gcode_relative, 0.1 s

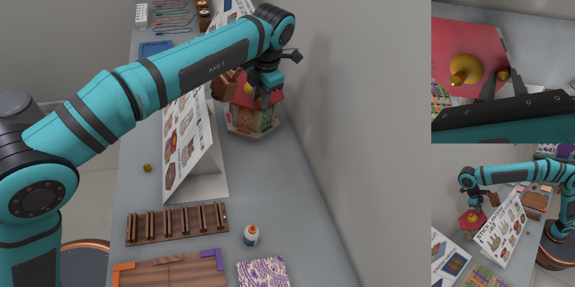R 413 738 166, 0 0 -100, 77 -64 0, 32. Base. Camera 523 168 700, -25 56 -79, 92 39 -2

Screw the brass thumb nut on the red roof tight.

G91 G1 X0.0 Y0.0 Z0.0 A0.0 B0.0 C-2.7 S31.8
